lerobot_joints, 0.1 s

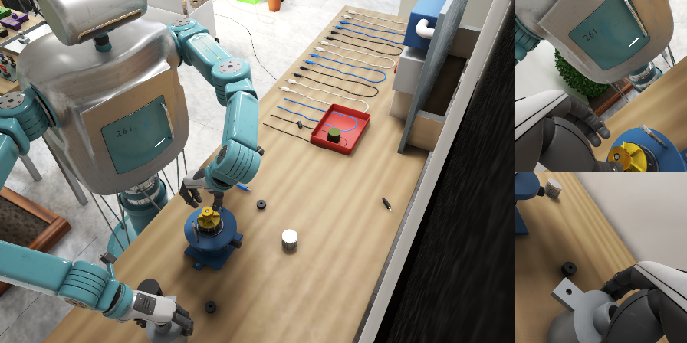R joints 97 54 -97 86 95 -42 -11, 606 -266 63, 0 0 -100, 76 64 0, 78, tips 15 1 124, 21 93 126, 4 93 125. L joints 106 -9 -92 37 130 -106 -108, 491 -38 174, 0 0 -100, 94 35 0, 32, tips 15 -23 124, 21 -70 125, 4 -71 125. Torso joints 231. Camera 1016 -354 920, -50 46 -73, 70 71 -3
{"right_j1.pos": 97.2, "right_j2.pos": 54.0, "right_j3.pos": -97.5, "right_j4.pos": 86.1, "right_j5.pos": 95.0, "right_j6.pos": -42.4, "right_j7.pos": -11.1, "right_grip.pos": 81, "right_thumb_x.pos": 15.1, "right_thumb_y.pos": 0.6, "right_thumb_z.pos": 124.4, "right_index_x.pos": 21.2, "right_index_y.pos": 93.0, "right_index_z.pos": 125.5, "right_middle_x.pos": 3.9, "right_middle_y.pos": 93.3, "right_middle_z.pos": 124.7, "left_j1.pos": 106.4, "left_j2.pos": -8.9, "left_j3.pos": -91.7, "left_j4.pos": 37.3, "left_j5.pos": 130.3, "left_j6.pos": -105.9, "left_j7.pos": -107.5, "left_grip.pos": 33, "left_thumb_x.pos": 15.3, "left_thumb_y.pos": -23.5, "left_thumb_z.pos": 124.3, "left_index_x.pos": 21.2, "left_index_y.pos": -69.8, "left_index_z.pos": 125.2, "left_middle_x.pos": 3.6, "left_middle_y.pos": -70.6, "left_middle_z.pos": 125.3, "t1.pos": 230.9}

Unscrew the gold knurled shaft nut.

{"right_j1.pos": 97.3, "right_j2.pos": 53.9, "right_j3.pos": -97.5, "right_j4.pos": 86.3, "right_j5.pos": 95.0, "right_j6.pos": -42.5, "right_j7.pos": -10.9, "right_grip.pos": 97, "right_thumb_x.pos": 15.1, "right_thumb_y.pos": -6.8, "right_thumb_z.pos": 124.4, "right_index_x.pos": 21.2, "right_index_y.pos": 100.2, "right_index_z.pos": 125.5, "right_middle_x.pos": 3.9, "right_middle_y.pos": 100.8, "right_middle_z.pos": 124.7, "left_j1.pos": 106.4, "left_j2.pos": -8.9, "left_j3.pos": -91.7, "left_j4.pos": 37.4, "left_j5.pos": 130.3, "left_j6.pos": -105.8, "left_j7.pos": -107.5, "left_grip.pos": 33, "left_thumb_x.pos": 15.4, "left_thumb_y.pos": -22.8, "left_thumb_z.pos": 124.3, "left_index_x.pos": 21.2, "left_index_y.pos": -70.5, "left_index_z.pos": 125.2, "left_middle_x.pos": 3.6, "left_middle_y.pos": -70.3, "left_middle_z.pos": 125.2, "t1.pos": 230.9}
